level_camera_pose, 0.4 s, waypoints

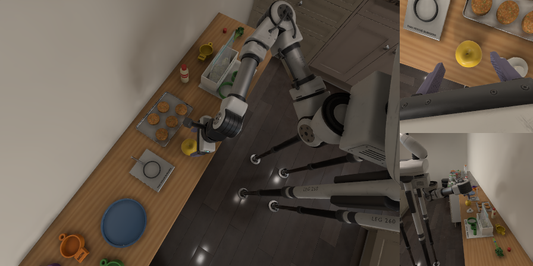R 0 669 185, -41 91 1, 2 0 100, 87. Base. Camera 1700, 3 95 32, 100 -3 0
R500667296459591501502500600087 B500500500

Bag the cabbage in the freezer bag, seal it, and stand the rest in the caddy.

R498678297459591500502500600087
